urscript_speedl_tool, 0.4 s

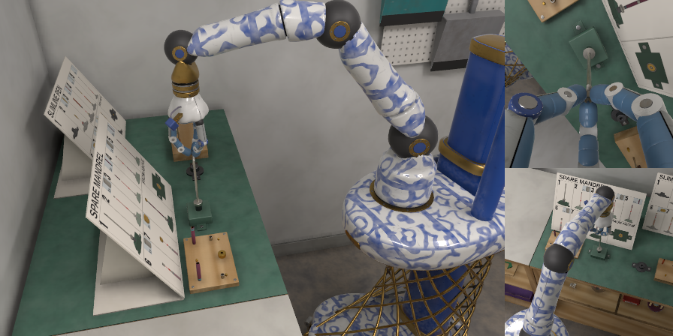R -155 586 947, 0 100 -1, -70 1 72, 5, tips 0 -11 146, 9 5 146, -9 5 146. Camera 797, -1 56 83, 100 2 0

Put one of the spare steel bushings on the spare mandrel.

speedl(in_tool([0.000, 0.001, 0.015, -0.01, 0.01, 0.01]), a=5)
rq_move(255)
set_thumb([0.000, 0.000, 0.000])
set_index([0.000, 0.000, 0.000])
set_middle([0.000, 0.000, 0.000])
